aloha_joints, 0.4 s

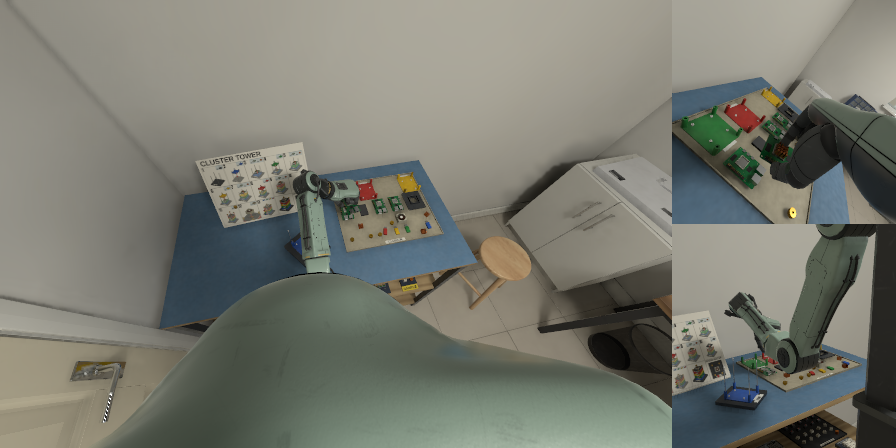R joints 2 20 92 -45 -93 67, 643 -174 136, 8 -16 -98, 19 -97 18, 18, tips 20 31 148, 20 81 150, 8 54 76, -14 52 67. Torso joints 755. Base. Camera 98 -14 870, 52 -11 -85, -20 -98 0
[0.043, 0.342, 1.608, -0.783, -1.631, 1.161, 0.15, 0.020, 0.031, 0.148, 0.020, 0.081, 0.150, 0.008, 0.054, 0.076, -0.014, 0.052, 0.067, 0.755, 0.000, 0.000, 0.000]

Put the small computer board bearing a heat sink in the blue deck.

[-0.093, 0.269, 1.889, -0.796, -1.785, 0.984, 0.02, 0.022, 0.049, 0.144, 0.023, 0.064, 0.145, 0.008, 0.054, 0.076, -0.013, 0.052, 0.067, 0.755, 0.000, 0.000, 0.000]
